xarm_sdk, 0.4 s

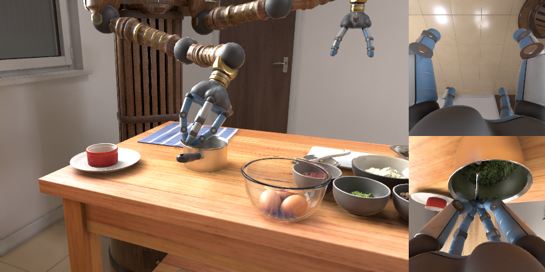R 902 -120 87, 25 -56 -79, 89 -18 41, 0, tips 0 -8 179, 10 1 179, 0 10 180, -11 1 180. L 524 812 303, 0 0 -100, 0 -100 0, 195, tips 0 110 179, 110 0 179, 0 -110 179, -110 0 179. Camera 1791 -438 365, -89 36 -28, 37 93 1
right.set_servo_cartesian([902.3, -119.6, 87.1, 152.4, 26.8, 65.1])
right.set_gripper_position(0)
right.move_thumb(0.0, -8.1, 179.3)
right.move_index(10.1, 1.0, 179.5)
right.move_middle(-0.1, 10.1, 180.0)
right.move_ring(-10.5, 0.5, 179.9)
left.set_servo_cartesian([524.3, 811.9, 302.7, 179.9, 0.1, 0.0])
left.set_gripper_position(850)
left.move_thumb(0.0, 109.8, 178.8)
left.move_index(109.8, 0.0, 178.8)
left.move_middle(0.0, -109.8, 178.8)
left.move_ring(-109.8, 0.0, 178.8)

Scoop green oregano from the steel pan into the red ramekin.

right.set_servo_cartesian([907.2, -129.5, 92.5, 163.1, 17.4, 69.1])
right.move_thumb(0.0, 13.3, 164.9)
right.move_index(-20.7, -0.1, 157.2)
right.move_middle(0.0, -21.5, 156.9)
right.move_ring(21.1, 0.4, 157.3)
left.set_servo_cartesian([524.4, 811.8, 302.9, 179.9, 0.1, 0.0])
left.move_middle(0.0, -109.9, 178.8)
